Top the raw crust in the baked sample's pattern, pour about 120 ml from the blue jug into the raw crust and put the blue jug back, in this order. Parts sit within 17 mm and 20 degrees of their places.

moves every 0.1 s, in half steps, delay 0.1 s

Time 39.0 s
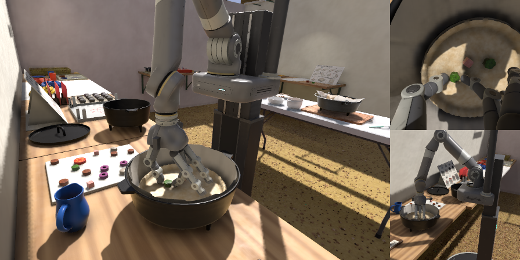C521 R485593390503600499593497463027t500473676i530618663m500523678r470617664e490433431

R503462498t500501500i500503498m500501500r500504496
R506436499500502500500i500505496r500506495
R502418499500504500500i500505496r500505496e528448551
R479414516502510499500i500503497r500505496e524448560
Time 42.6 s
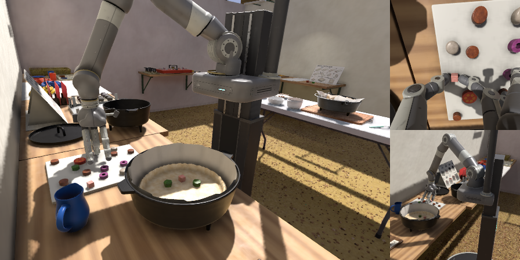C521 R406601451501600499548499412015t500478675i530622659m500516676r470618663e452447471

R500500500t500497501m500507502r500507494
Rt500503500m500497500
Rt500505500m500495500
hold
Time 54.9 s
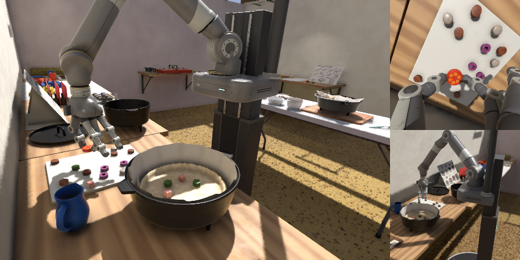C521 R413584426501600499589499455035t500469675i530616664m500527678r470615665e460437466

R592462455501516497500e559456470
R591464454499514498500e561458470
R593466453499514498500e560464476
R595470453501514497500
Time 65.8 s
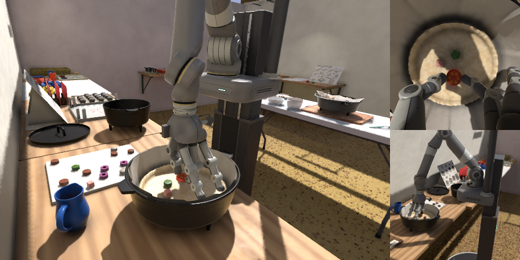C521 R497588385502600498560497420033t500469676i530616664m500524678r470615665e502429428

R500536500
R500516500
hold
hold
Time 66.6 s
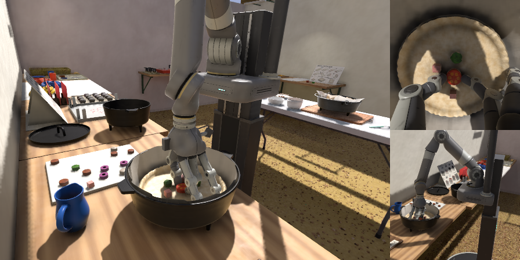C521 R497593385502600498560497420033t500469676i530616664m500525678r470616664e502433424

Rt500496500m500504500r500499501
Rt500495500m500505500
Rt500495500
Rt500496500
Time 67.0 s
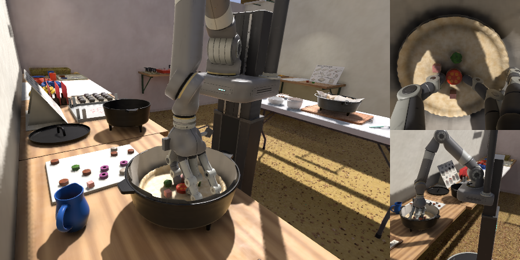C521 R497593385502600498560497420040t500465676i530616664m500529678r470615665e502433424

R500498500t500497500
R499482503
R497460504t500501500i500502499m500502500r500502498
R494434506500502500500t500503500i500505496r500506495
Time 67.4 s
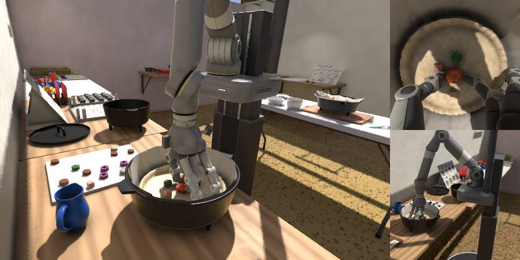C521 R497588385502600498560497420045t500462676i530617663m500531678r470615665e502429428

R491420508500508500500i500506495
R478424510500520500500i500504496m500501500r500509492
R464436509502532499500i500505496r500505496
R446454510502538499500r500505496
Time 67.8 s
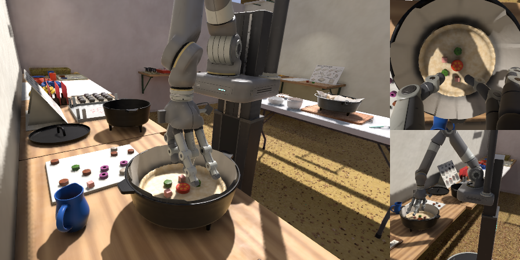C521 R493574387501600497551497414044t500465676i530619662m500532678r470619662e504421437

R435472511502538499500r500505496
R429486512502538499500i500504496r500504496
R426494511500538500500e487504501
R425498510500536500500i500503497r500502498
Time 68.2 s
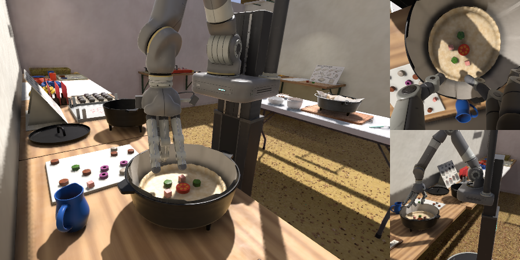C521 R479568389501600497523497403044t500465676i530622660m500532678r470622659e503419443

R426500511501536502500r500505496
R423500511501538502500i500503497
R423500511500538500500r500503497
R424500512500538500500
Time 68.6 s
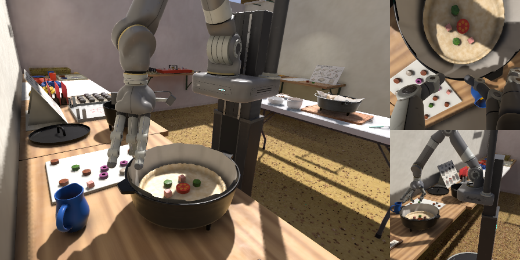C521 R462568391500600498495498400044t500465676i530621660m500532678r470625657e498421442

R424502512501538502500i500503497
R427504509501536502500
R425508510500536500500i500503497
R428516510500538500500i500503497
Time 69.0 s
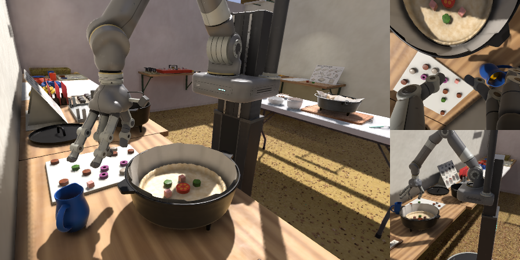C521 R445569393499600498466498406044t500465676i530619662m500532678r470625657e492424441

R429526512500536500500i500503497
R432540510500532500500i500503497
R438554507501526502500i500503497
R451568507499514503500
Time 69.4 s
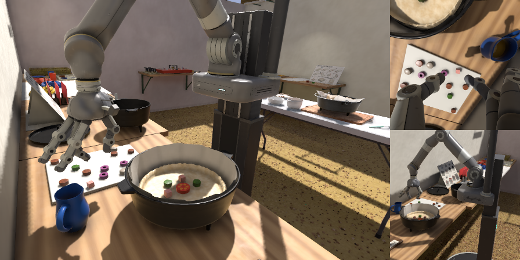C521 R428578396500600499441499419044t500465676i530616664m500532678r470625657e482435435

R466574505i500505496
R481566504
R492548502i500505496
R500528500i500505496
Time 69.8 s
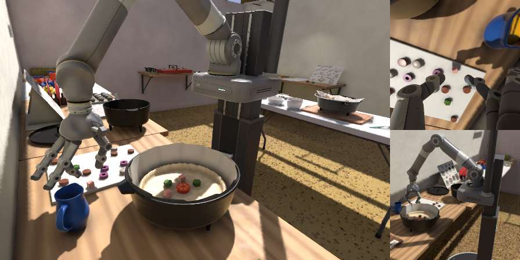C521 R423591397499600499440499420044t500465676i530620662m500532678r470625657e475443433

R502514499i500504496
hold
Ri500504496
hold
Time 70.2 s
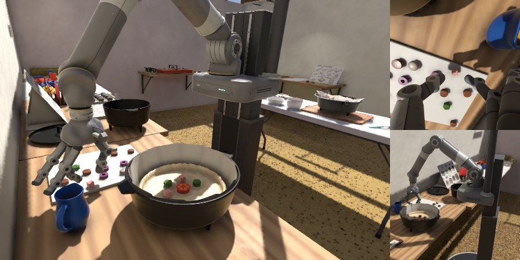C521 R423594397499600499440498420044t500465676i530621661m500532678r470625657e473446432

hold
R499510498500506500500t500509500i500504496m500492500
R501518497500510500500t500503499i500503497m500497499r500499501
R502522499t500506499i500501499m500491498r500495504
R502520499500502500500t500505500i500504496m500495500r500500501
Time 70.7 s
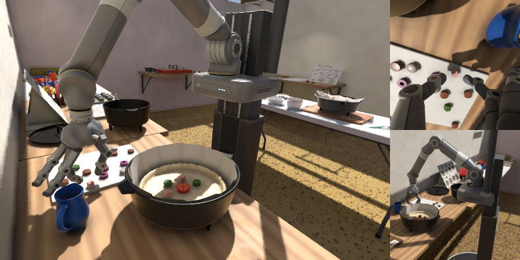C521 R423595396499600499437498423036t500469676i530621661m500528678r470625657e473447431

R500518500m500497501
R500516500t500504500m500498501
R501514502i500504496m500496499
R500510500t500507498i500501499m500489497r500495504
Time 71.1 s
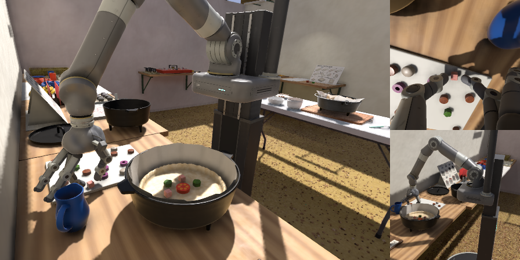C521 R423600396499600499436498423027t500474676i530620661m500524678r470624657e471451429

Rt500502499i500505496m500497499r500501500
Rt500506498i500503497m500493498r500497503
Rt500498501i500505496m500505502r500503498
Ri500505496
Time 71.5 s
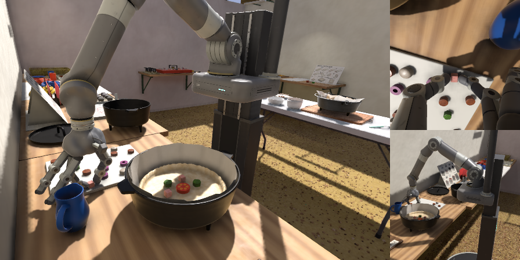C521 R423601396499600499436498423017t500477674i530620661m500517676r470623658e471451429

Rm500503501
Rt500499500i500502498m500499500r500499501
Rt500502500i500502498m500498500r500500499
Rt500504500i500501499m500496500
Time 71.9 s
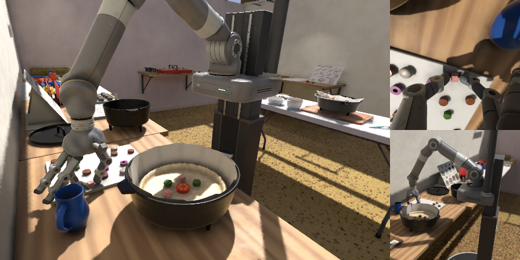C521 R423601396499600499436498423021t500476675i530624658m500520678r470624657e471451429

Rr500501499
Rt500504501m500496501
Rt500504500m500496500
Rt500500499i500499501m500499500r500502498
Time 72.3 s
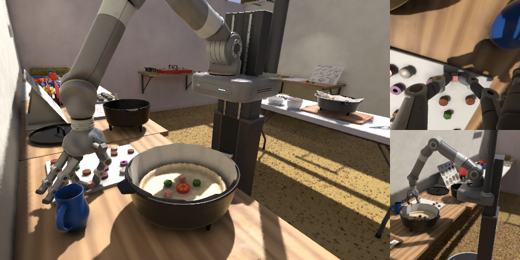C521 R423601396499600499436498423015t500479676i530624657m500517678r470622660e471451429

Rt500500499i500497503r500500499
Ri500495504m500499499r500499500
R500498500t500502500i500497503m500497499
R500488500r500503498
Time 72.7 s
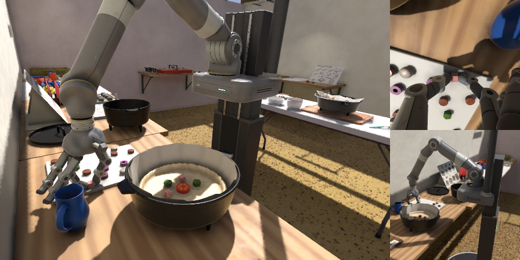C521 R423601396499600499436498423015t500479675i530622659m500517678r470619662e471451429

R501474502i500498502
R507454501500502500500i500499500
R517438497
R530422492500504500500i500501499
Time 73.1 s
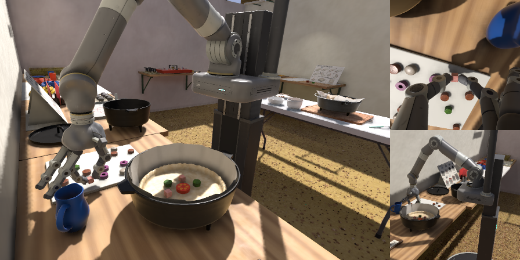C521 R424593396499600498435498424014t500479676i530618663m500517678r470621661e476444431

R547418490500508500500r500499500
R562422488502508499500
R575432486502508499500r500498502
R584450483502508499500
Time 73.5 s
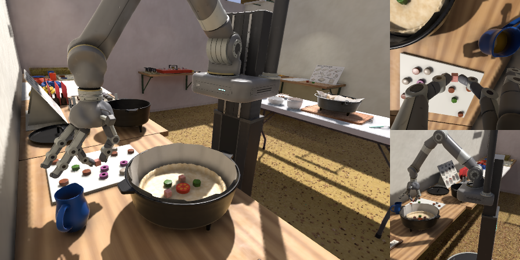C521 R434578394498600498432497426014t500479676i530617663m500517678r470620661e486433434

R592464481502508499500
R597478480500506500500r500500499
R598486479500506500500
R600492478501508497500
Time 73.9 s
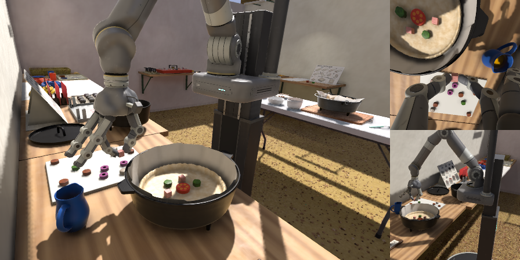C521 R453569390498600498428497431014t500479676i530618663m500517678r470619662e500424436

R600496478501508497500
R601500480500508500500
R601500480500508500500
R601500480500506500500
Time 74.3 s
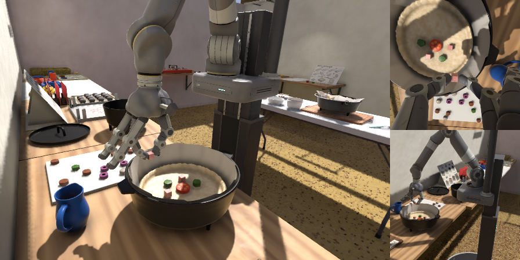C521 R479568385498600498423497436014t500479676i530618663m500517678r470615665e516420435

R597502480499506498500
R590508481499506498500
R578514484502506499500e547506485
R561518486502506499500
